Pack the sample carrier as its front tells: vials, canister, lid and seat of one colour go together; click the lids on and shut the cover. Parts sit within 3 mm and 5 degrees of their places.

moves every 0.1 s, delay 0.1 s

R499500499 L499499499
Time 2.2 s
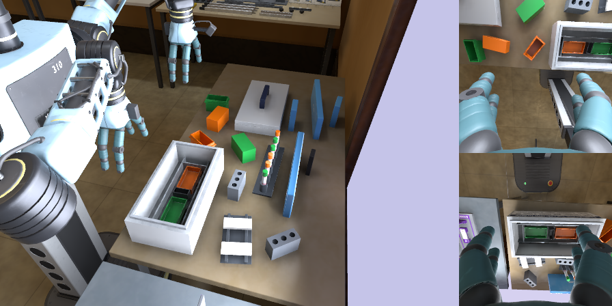C542 R440621385500600500521500598112t519434631i519566631m481566631r481434631e436579310 L471605455500600500479500402112t519566631i519434631m481434631r481566631e423552515

R500500495
R501500488
R504499474
R507499459
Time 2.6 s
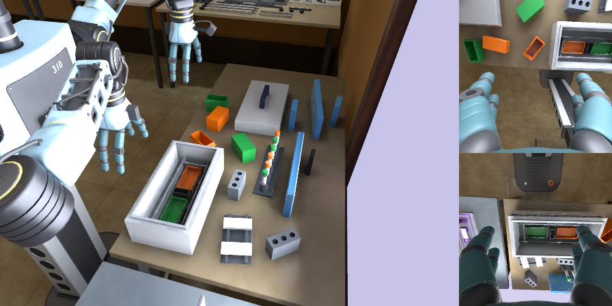C542 R441622383500600500521500598112t519434631i519566631m481566631r481434631e435579309 L471605455500600500479500402112t519566631i519434631m481434631r481566631e423552515

R510500446
R511500439
R512500436
R512500434 L498500500
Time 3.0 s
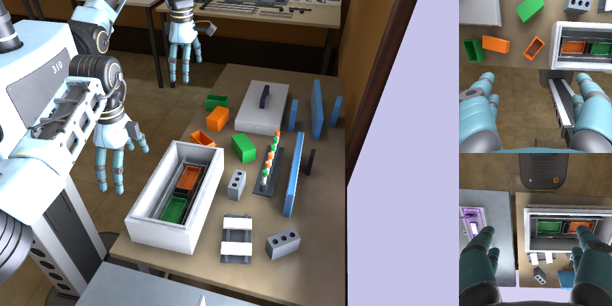C542 R444621367500600501521499598112t519434631i519566631m481566631r481434631e426581296 L471605455500600500479500402112t519566631i519434631m481434631r481566631e423552515

R512500434
R512500434
R512499435
R512499436e458501481
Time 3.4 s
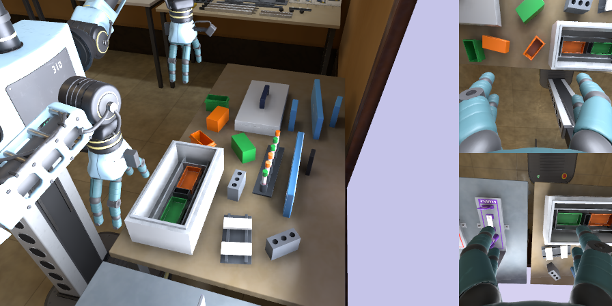C542 R449622346500600501521499598112t519434631i519566631m481566631r481434631e410584284 L471605455500600500479500402112t519566631i519434631m481434631r481566631e423553516

R511499444e464499485
R508500456
R505499472
hold
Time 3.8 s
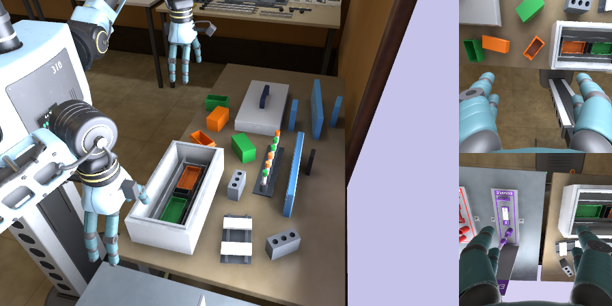C542 R452622329500600501521499598112t519434631i519566631m481566631r481434631e398584279 L471605455500600500479500402112t519566631i519434631m481434631r481566631e423552516

R501499494
hold
hold
R499500500
hold
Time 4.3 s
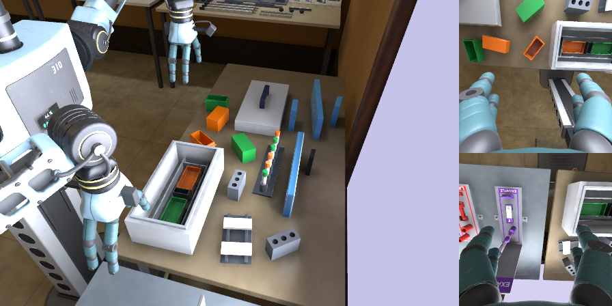C542 R453621327500600500521500598112t519434631i519566631m481566631r481434631e396584278 L471605455500600500479500402112t519566631i519434631m481434631r481566631e423552515

hold
hold
R498500501
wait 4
R499499500 L499500501
L501501506
L504505515499500499500e494510508
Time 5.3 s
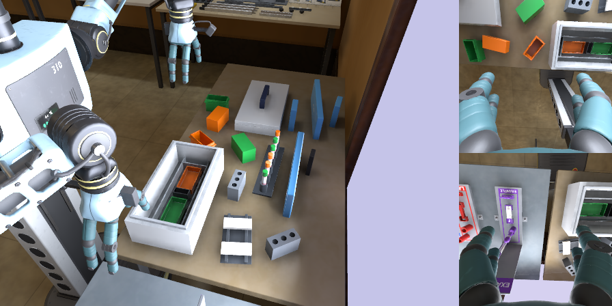C542 R452622327500600500521500598112t519434631i519566631m481566631r481434631e396584278 L471605455500600500479500402112t519566631i519434631m481434631r481566631e423552515

L506510525498500498500e490518513
L508516533498501498500e487528518
L507524535497503499500e489538520
L507533533497507500500e492546519
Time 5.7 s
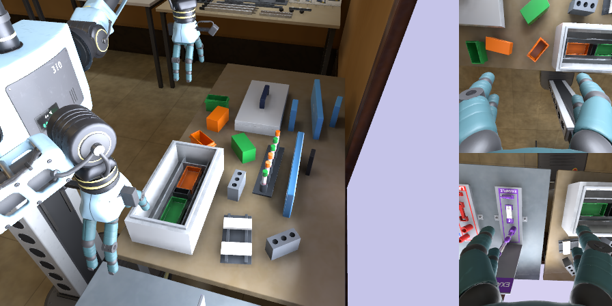C542 R452621327500600500521500598112t519434631i519566631m481566631r481434631e396584278 L473608461501600498479498402112t519566631i519434631m481434631r481566631e421558519

L507542524497512500500e498553516
L506548512497517501500e506557511
L505550498498522501500e517558504
L505549484500527500500
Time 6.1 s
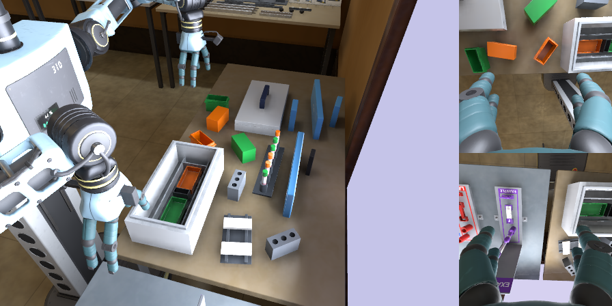C542 R452621327500600500521500598112t519434631i519566631m481566631r481434631e396584278 L475620470500600493469494405112t519566631i519434631m481434631r481566631e419574525

L504544474502530499500e532560489
L504537468503530498500e534540485
L504528466505529497500e533523484
L503521470505525497500e530514484
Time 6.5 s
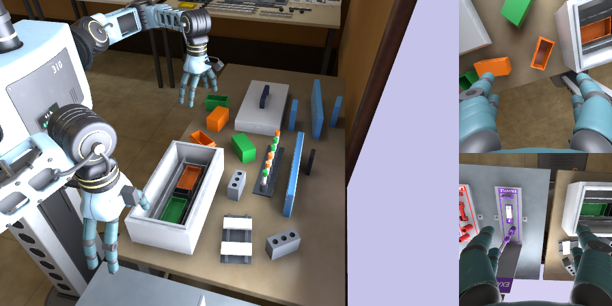C542 R453621327500600500521500598112t519434631i519566631m481566631r481434631e396584278 L477635464498600494442494419112t519566631i519434631m481434631r481566631e427592523

L502514477505520497500e524511486
L501508485503513498500e515507491
hold
hold
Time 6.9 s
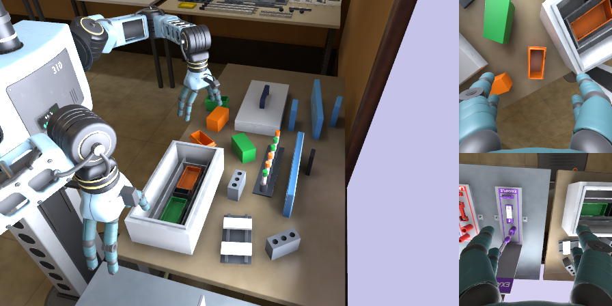C542 R453621327500600500521500598112t519434631i519566631m481566631r481434631e396584278 L479640456500600500424500435112t519566631i519434631m481434631r481566631e436596519

hold
L499500500
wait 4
L498499501
hold
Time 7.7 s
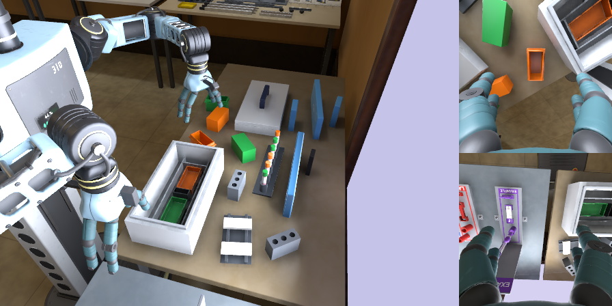C542 R452621327500600500521500598112t519434631i519566631m481566631r481434631e396584278 L479641455500600500423500437112t519566631i519434631m481434631r481566631e436596518

L498499500
hold
hold
L498505500t500492500i500508500m500508500r500492500
L498513501t500488500i500512500m500512500r500488500
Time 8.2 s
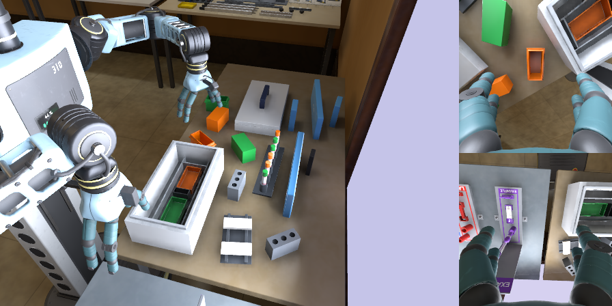C542 R453621327500600500521500598112t519434631i519566631m481566631r481434631e396584278 L478641455500600500423500437112t519566631i519434631m481434631r481566631e436596518

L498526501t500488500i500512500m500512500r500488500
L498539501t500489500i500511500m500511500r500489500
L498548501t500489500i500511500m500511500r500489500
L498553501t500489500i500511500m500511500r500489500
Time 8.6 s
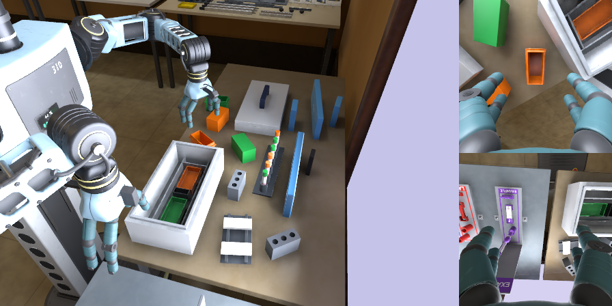C542 R452621327500600500521500598112t519434631i519566631m481566631r481434631e396584278 L478650455500600500423500437087t519551631i519448631m481448631r481552631e435597519

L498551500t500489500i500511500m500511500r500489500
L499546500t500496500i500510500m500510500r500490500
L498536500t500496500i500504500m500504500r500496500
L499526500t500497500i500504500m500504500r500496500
